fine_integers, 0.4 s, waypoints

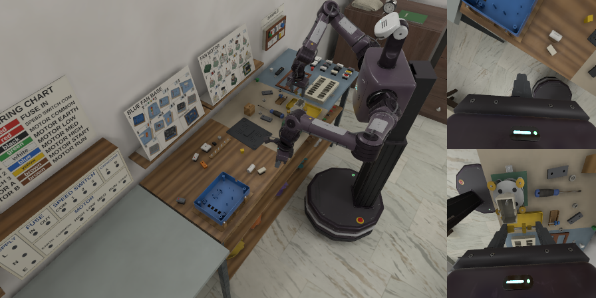R 413 -169 227, -7 -14 -99, 86 -50 1, 60. L 512 375 237, 20 6 -98, -7 -99 -8, 0. Base. Camera 562 1321 1440, 14 -64 -76, -99 -14 -6
41274,-16908,22721,26450,15224,-2049,5998,51201,37517,23709,-30510,1259,-2991,0,0,0,0

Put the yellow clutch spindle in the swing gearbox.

39222,-13078,21869,26394,15192,-2162,5020,51175,37537,23671,-30518,1261,-2986,0,-3,-10,4
